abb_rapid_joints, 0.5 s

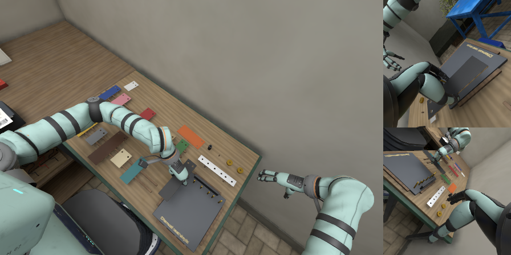R joints 75 69 -47 55 160 -121 -40, 554 -383 1025, 0 0 -100, 0 100 0, 81, tips 13 -10 103, 18 89 104, 3 90 105. L joints 76 25 -57 105 98 -80 21, 388 -109 949, 0 -1 -100, 0 100 -1, 25, tips 13 -13 104, 13 -64 105, 5 -37 53. Torso joints 224. Base. Camera 240 -190 1599, 47 24 -85, 61 -79 11
T_ROB_R: MoveAbsJ [75.1,68.7,-46.7,55.4,159.9,-120.9,-40.4], vmax, fine, tool0;
T_ROB_R: g_MoveTo 80.6;
T_ROB_R: Set_thumb [12.7,-10.5,103.3];
T_ROB_R: Set_index [17.8,89.1,104.2];
T_ROB_R: Set_middle [3.4,89.7,105.3];
T_ROB_L: MoveAbsJ [76.5,24.9,-57.4,104.7,97.9,-80.2,21.4], vmax, fine, tool0;
T_ROB_L: g_MoveTo 25.2;
T_ROB_L: Set_thumb [12.7,-12.7,104.4];
T_ROB_L: Set_index [13.2,-63.8,105.4];
T_ROB_L: Set_middle [5.4,-37.3,53.0];
Set_torso [224.1];
Set_base [0.0,0.0,0.0];

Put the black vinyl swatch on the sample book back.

T_ROB_R: MoveAbsJ [75.1,68.7,-46.7,55.6,159.9,-120.9,-40.3], vmax, fine, tool0;
T_ROB_R: Set_thumb [12.6,-10.3,103.3];
T_ROB_R: Set_index [17.8,89.0,104.3];
T_ROB_R: Set_middle [3.4,89.6,105.3];
T_ROB_L: MoveAbsJ [84.1,7.5,-61.5,94.8,90.1,-78.9,31.6], vmax, fine, tool0;
T_ROB_L: g_MoveTo 9.9;
T_ROB_L: Set_thumb [13.7,-28.4,101.9];
T_ROB_L: Set_index [14.6,-47.9,102.3];
T_ROB_L: Set_middle [5.4,-36.9,53.6];
Set_base [0.2,0.2,0.0];
